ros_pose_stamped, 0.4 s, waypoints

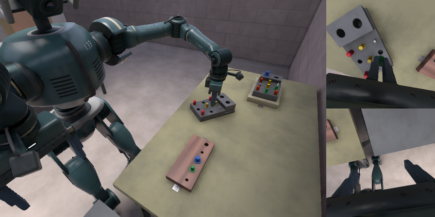R 339 -242 275, 0 0 -100, 0 -100 0, 110. L 463 369 94, 0 0 -100, 21 -98 0, 10. Base. Camera 625 -264 582, -44 63 -64, 84 54 -5
right_pose: {position: {x: 0.3391, y: -0.2421, z: 0.2752}, orientation: {x: -1.000, y: 0.000, z: 0.000, w: 0.000}}
right_gripper: {position: 0.1100}
left_pose: {position: {x: 0.4632, y: 0.3690, z: 0.0942}, orientation: {x: -0.994, y: -0.107, z: 0.001, w: 0.002}}
left_gripper: {position: 0.0100}
base: {forward: 0.0000, left: 0.0000, turn_left: 0.000}

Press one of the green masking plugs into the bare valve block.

right_pose: {position: {x: 0.3390, y: -0.2419, z: 0.2754}, orientation: {x: -1.000, y: 0.000, z: 0.000, w: 0.000}}
left_pose: {position: {x: 0.4634, y: 0.3690, z: 0.0848}, orientation: {x: -0.995, y: -0.104, z: 0.002, w: 0.003}}
left_gripper: {position: 0.0000}
base: {forward: 0.0001, left: 0.0009, turn_left: 0.000}
